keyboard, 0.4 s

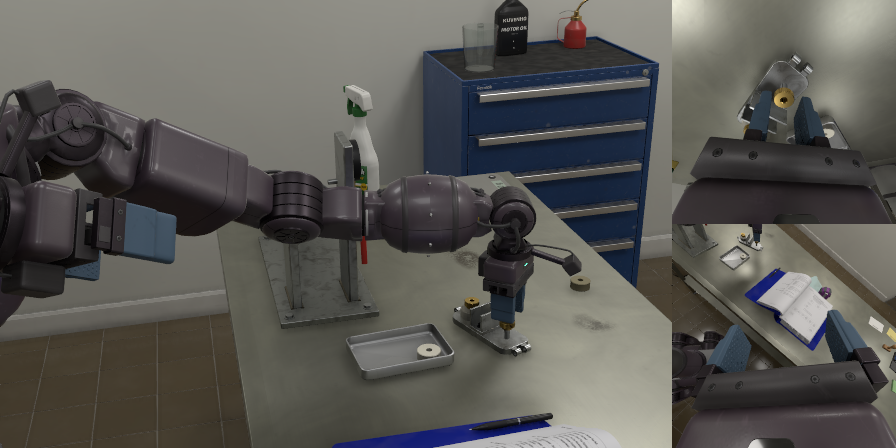R -190 300 656, 65 48 58, 76 -38 -53, 94. L 254 732 1292, 0 100 0, -52 0 -86, 31. Camera 800, -2 40 92, 100 4 0

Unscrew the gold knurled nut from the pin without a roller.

L> r1 e46
